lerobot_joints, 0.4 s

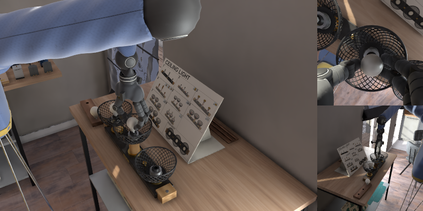R joints 111 44 -124 132 -65 -1 -127, 561 -222 182, 0 1 -100, 51 -86 -1, 36, tips 0 -29 176, 15 30 178, -15 29 178. Torso joints 830. Base. Camera 179 -1085 877, 42 72 -55, 86 -51 -2
{"j1.pos": 111.1, "j2.pos": 43.6, "j3.pos": -124.3, "j4.pos": 131.6, "j5.pos": -65.4, "j6.pos": -1.2, "j7.pos": -127.2, "grip.pos": 24, "thumb_x.pos": 0.0, "thumb_y.pos": -28.9, "thumb_z.pos": 176.2, "index_x.pos": 15.2, "index_y.pos": 30.0, "index_z.pos": 178.1, "middle_x.pos": -15.2, "middle_y.pos": 29.4, "middle_z.pos": 178.1, "t1.pos": 829.9, "forward.pos": 0.0, "left.pos": 0.0, "turn_left.pos": 0.0}

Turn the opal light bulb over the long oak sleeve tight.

{"j1.pos": 110.2, "j2.pos": 43.9, "j3.pos": -122.9, "j4.pos": 131.6, "j5.pos": -66.4, "j6.pos": -1.5, "j7.pos": -82.9, "grip.pos": 14, "thumb_x.pos": 0.0, "thumb_y.pos": -21.4, "thumb_z.pos": 173.5, "index_x.pos": 15.2, "index_y.pos": 22.9, "index_z.pos": 176.1, "middle_x.pos": -15.2, "middle_y.pos": 22.6, "middle_z.pos": 176.3, "t1.pos": 830.1, "forward.pos": 0.0, "left.pos": 0.0, "turn_left.pos": 0.0}
